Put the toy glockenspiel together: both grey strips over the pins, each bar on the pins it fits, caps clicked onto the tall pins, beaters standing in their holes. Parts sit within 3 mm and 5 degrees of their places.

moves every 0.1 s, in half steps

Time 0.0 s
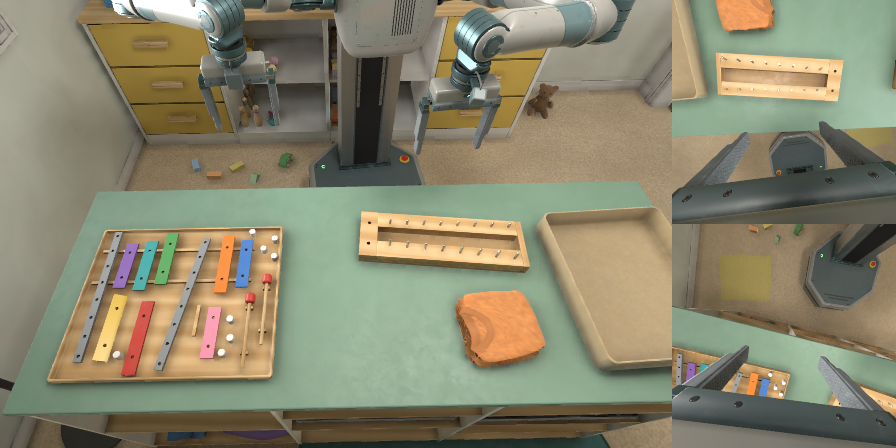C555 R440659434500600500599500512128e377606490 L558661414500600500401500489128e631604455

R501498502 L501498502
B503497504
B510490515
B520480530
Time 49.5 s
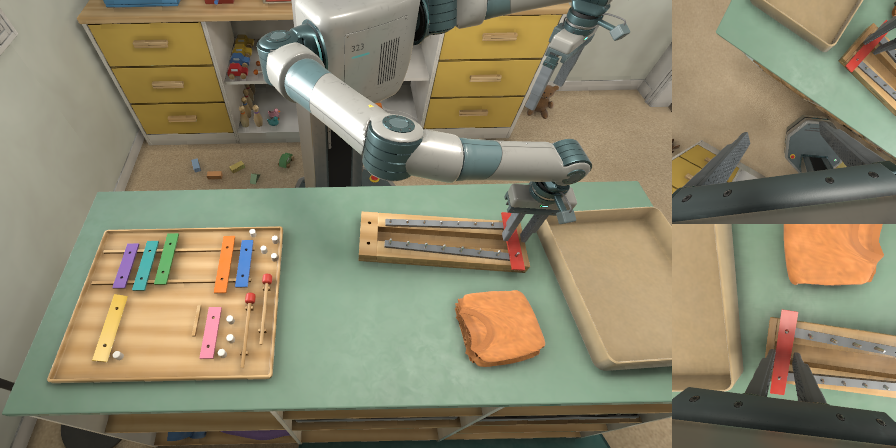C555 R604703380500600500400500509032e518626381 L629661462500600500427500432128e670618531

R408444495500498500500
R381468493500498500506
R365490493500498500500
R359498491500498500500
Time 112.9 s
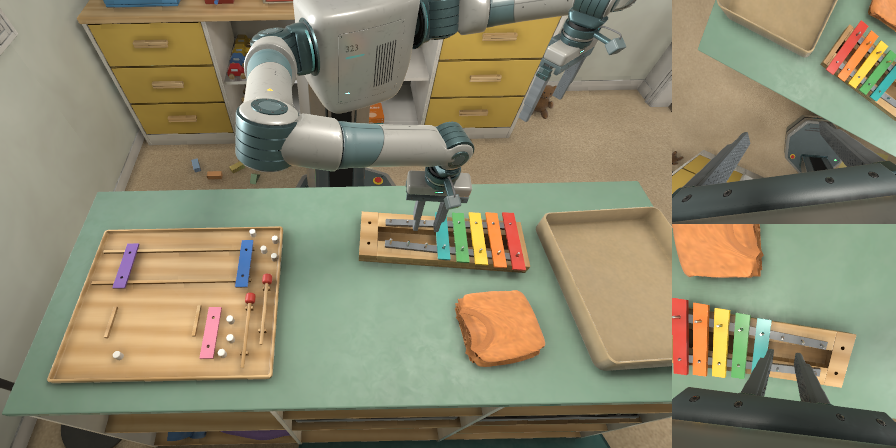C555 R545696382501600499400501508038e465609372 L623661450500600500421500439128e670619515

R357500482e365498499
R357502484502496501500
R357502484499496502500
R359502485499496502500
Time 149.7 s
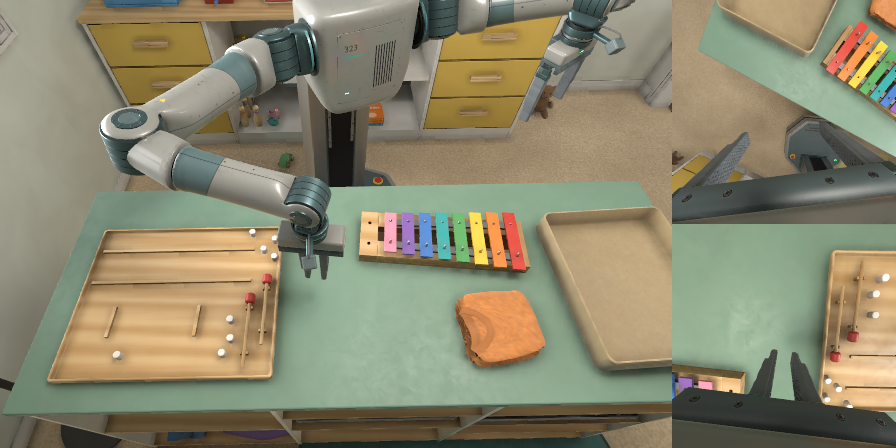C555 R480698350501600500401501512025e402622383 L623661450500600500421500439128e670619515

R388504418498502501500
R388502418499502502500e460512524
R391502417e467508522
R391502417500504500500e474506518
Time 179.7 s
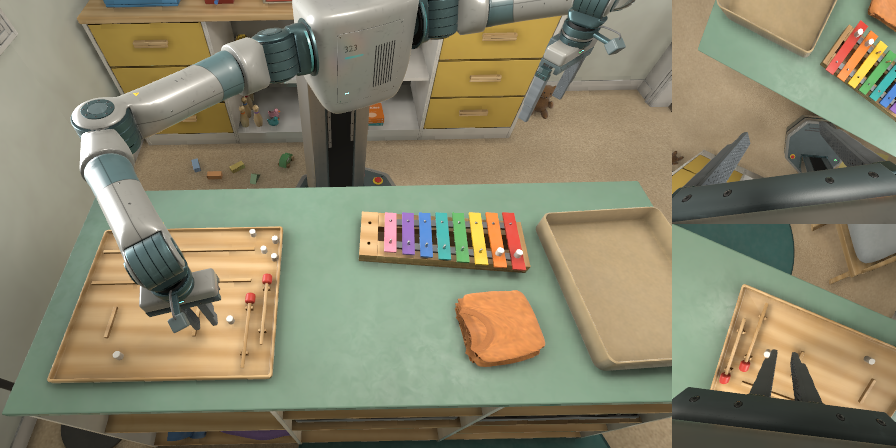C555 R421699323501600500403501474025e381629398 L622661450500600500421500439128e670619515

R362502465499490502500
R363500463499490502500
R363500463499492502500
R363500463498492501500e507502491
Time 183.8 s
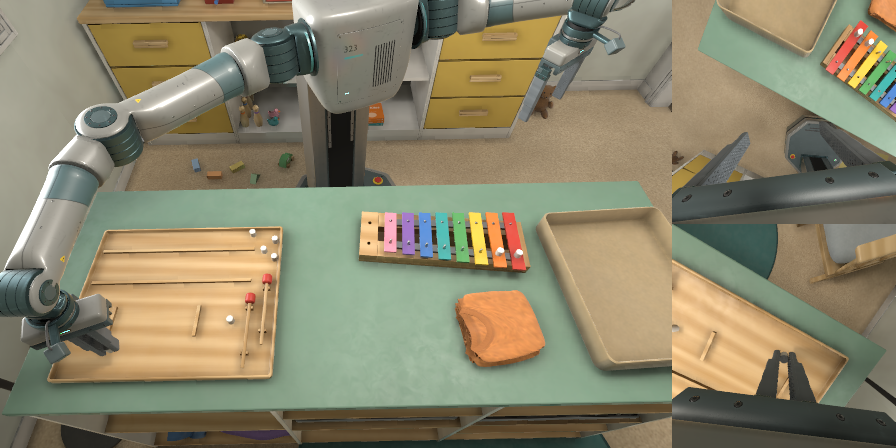C555 R375701313500600499407499463015e380632398 L622660450500600500421500439128e670619515

R607446534
R624472539e488486513
R634490542
R638496541
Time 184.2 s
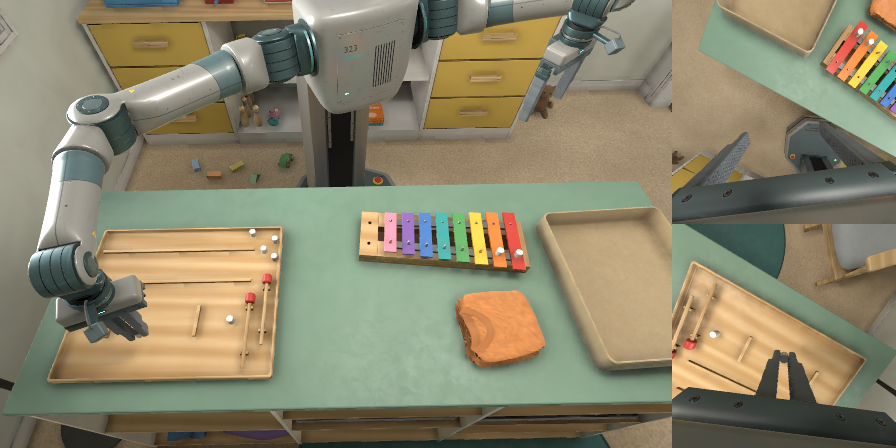C555 R394695318499600499407498463015e377629402 L622661450500600500421500439128e670619515

R639498544
R640496542
R639498544
R640498542
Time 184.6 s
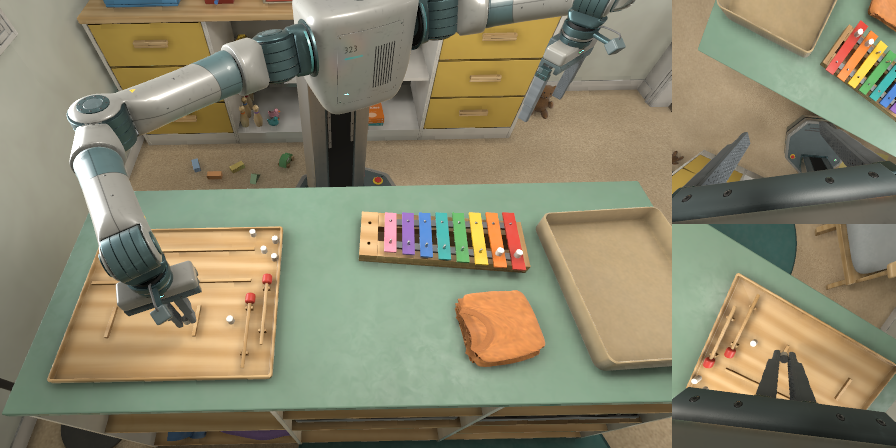C555 R418694325499600499407498463015e378629401 L622660449500600500421500439128e670619515

R640498542e537486465
R640498542e542484462
R637498543e549480458
R637498543e554480457
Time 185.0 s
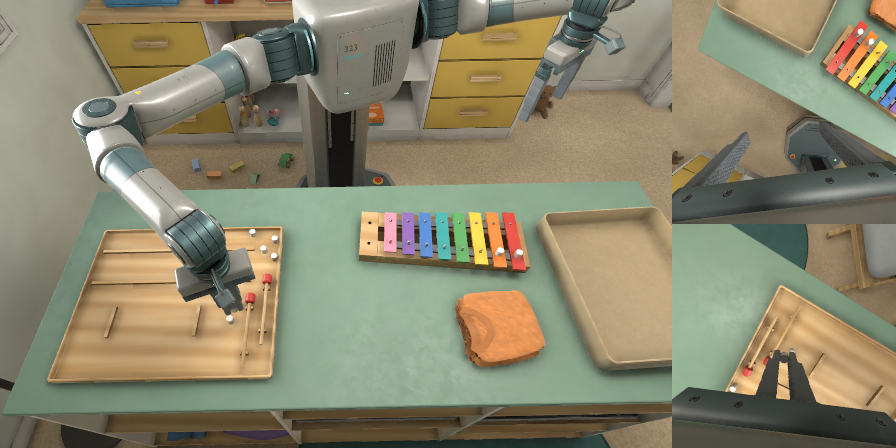C555 R442694331499600499407499463015e385626395 L622661450500600500421500439128e670619515

R635496543
R638496541
R635496543
R635496543
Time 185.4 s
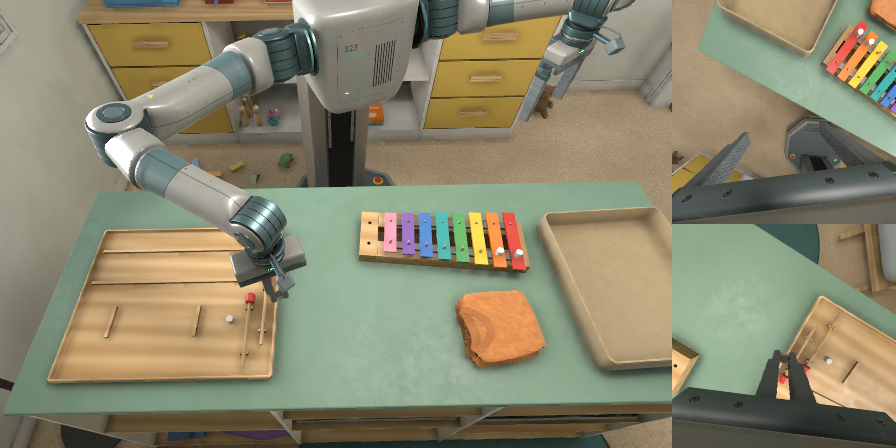C555 R465694338499600499407499463015e396623387 L622661450500600500421500439128e670619515

R636496541e589482450
R638498541e595480452
R638498541501500498500e605482453
R635496543e606486457
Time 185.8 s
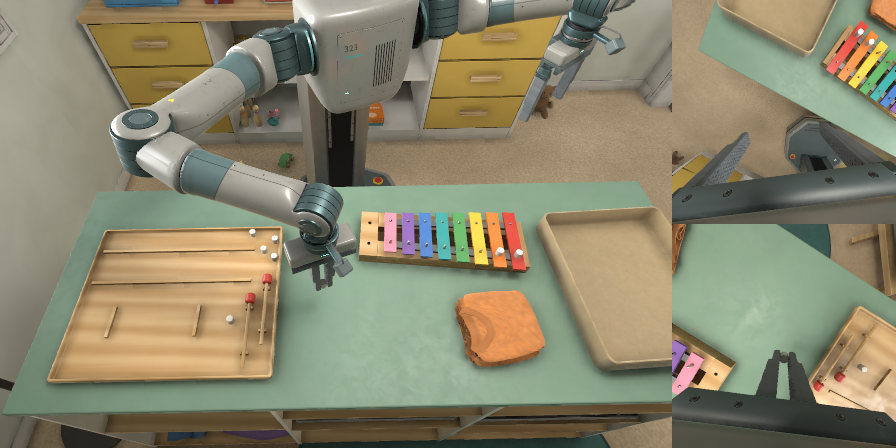C555 R489694345499600499407499463015e411620379 L623661450500600500421500439128e670619515

R635496543e611488461
R636496541e614488466
R634496540e621490470
R634498540e624492475
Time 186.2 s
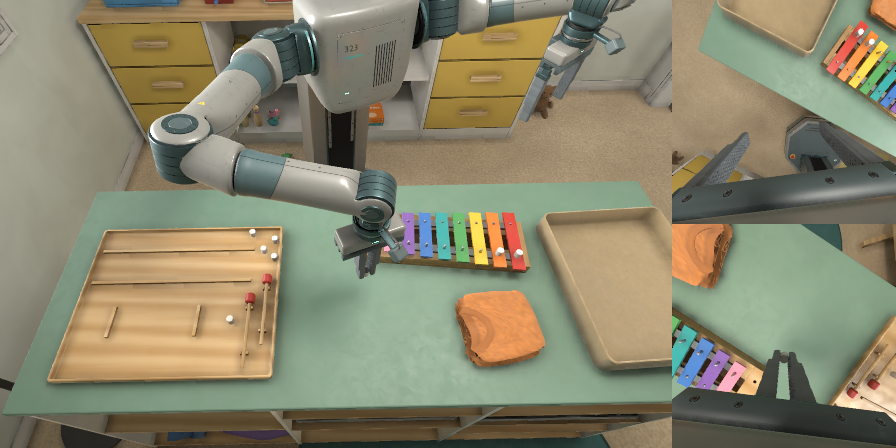C555 R512694352499600500407499463015e431617372 L623661450500600500421500439128e670619515

R636498541
R636498541
R635496543
R634496540
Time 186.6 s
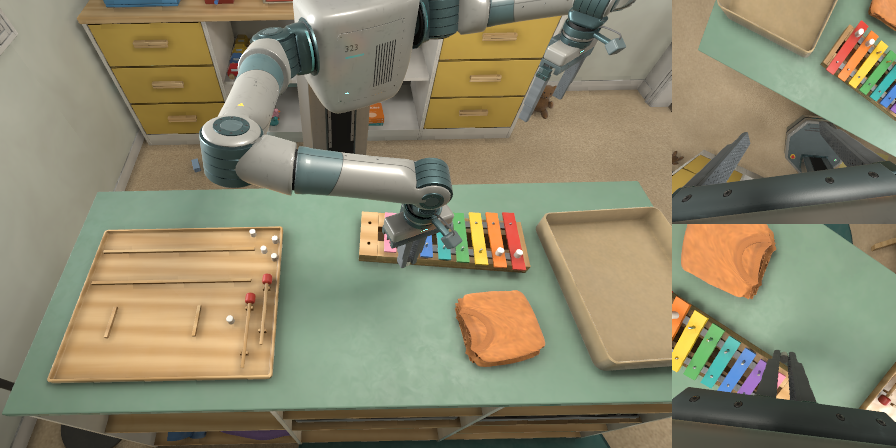C555 R536693358499600500407499463015e453616370 L623661450500600500421500439128e670619515

R634496540
R634498540
R634498540e637502522
R632498542
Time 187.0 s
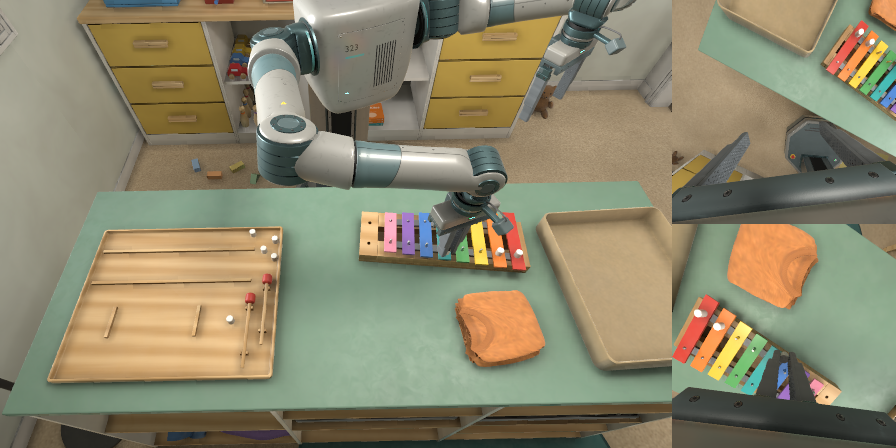C555 R560693365499600500407499463015e476617371 L623661450500600500421500439128e670619515

R628504539
R616514537
R582532525
R544540513
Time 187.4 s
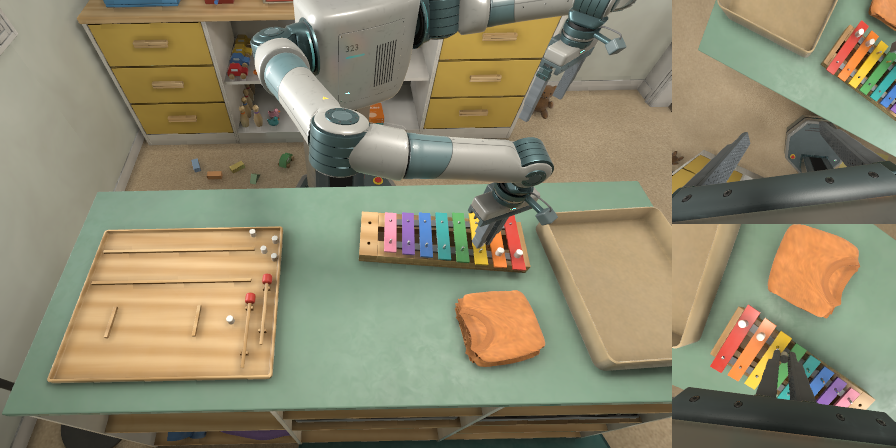C555 R579695371499600500407499463015e496619377 L623661450500600500421500439128e670619515

R513532504
hold
R498502501
hold
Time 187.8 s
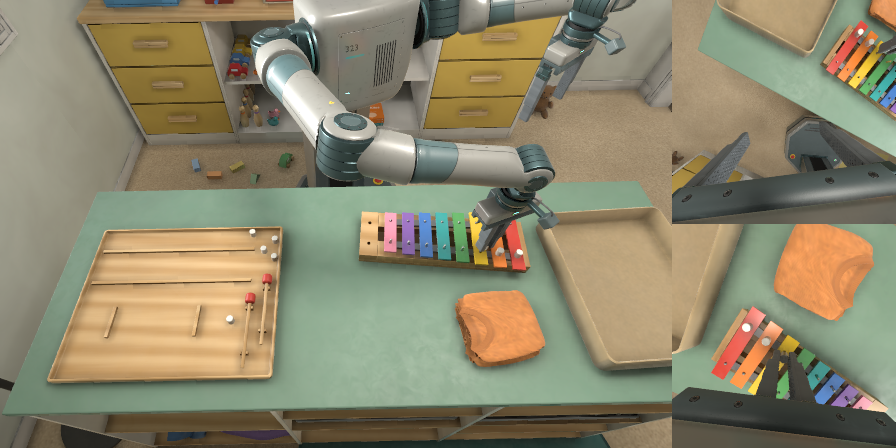C555 R582700372500600500407500463015e498622378 L623661450500600500421500439128e670619515

hold
hold
hold
R496498501
R492500498
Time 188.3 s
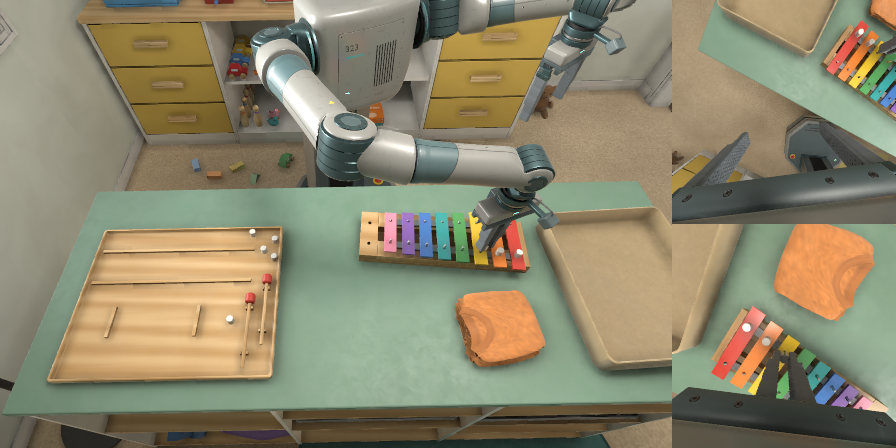C555 R582700372500600500407500463015e498622378 L623661450500600500421500439128e670619515

hold
hold
R498498501
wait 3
R497502503
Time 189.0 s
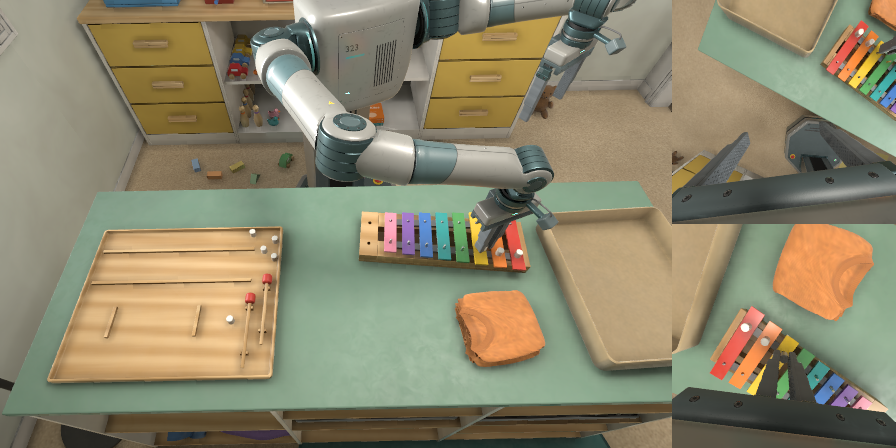C555 R582700371500600500407500463015e497622377 L623661450500600500421500439128e670619515

R497506503
R497510503
R497510503
R498510501
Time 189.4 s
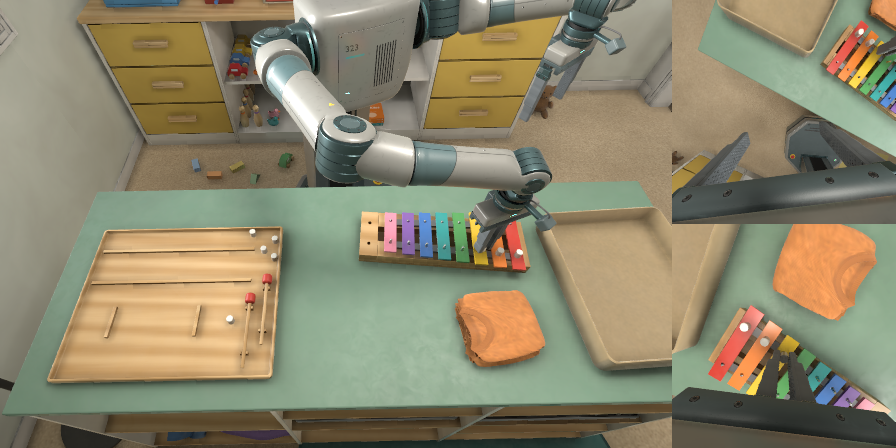C555 R582702372500600500407500463015e497623377 L623661450500600500421500439128e670619515

R498510501
R498510501
R498510501
R498510501
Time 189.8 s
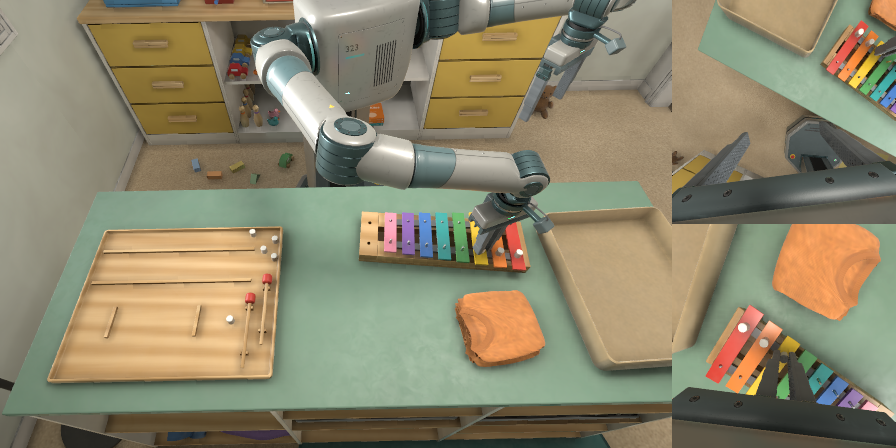C555 R582704372500600500407500463015e498624377 L623661450500600500421500439128e670619515

R498508501
hold
hold
hold
R498498501500500500510
